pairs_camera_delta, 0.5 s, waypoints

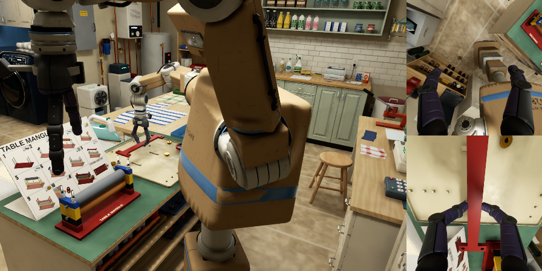R -318 38 1496, -5 92 39, 87 23 -43, 21, tips 0 -18 145, 0 19 146. L -223 14 482, -4 93 38, -20 -38 90, 126, tips 0 75 146, 0 -74 147. Base. Camera 725, 4 -93 -38

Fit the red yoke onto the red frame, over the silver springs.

R: position x=-62 y=+40 z=-148 rotation rx=-0.5 ry=-0.4 rz=-0.4 grip=-15 thumb thumb_x=+0 thumb_y=+30 thumb_z=-16 index index_x=+0 index_y=-44 index_z=-27 | L: position x=-1 y=+0 z=+0 rotation rx=+0.1 ry=+0.0 rz=+0.0 | base forward=+0 left=+0 turn_left=+0.0
